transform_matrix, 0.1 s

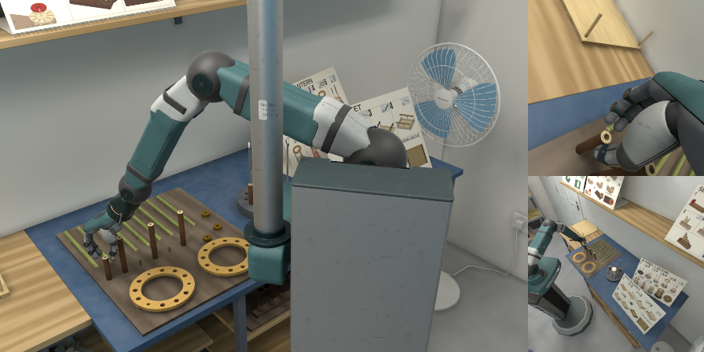R 133 643 939, 0 0 -100, 14 99 0, 28, tips 15 25 125, 24 68 126, 6 69 126. Base. Camera -846 -12 1764, 85 21 -48, 23 -97 -2
matrix: -0.991 0.135 0.000 0.133 0.135 0.991 -0.003 0.643 0.000 -0.003 -1.000 0.939; gripper: 0.028; thumb: 0.015 0.025 0.125; index: 0.024 0.068 0.126; middle: 0.006 0.069 0.126
base: 0.000 0.000 0.000

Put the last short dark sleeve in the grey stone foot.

matrix: -0.991 0.135 0.000 0.133 0.135 0.991 0.000 0.643 0.000 0.000 -1.000 0.927; index: 0.024 0.067 0.125; middle: 0.006 0.068 0.126
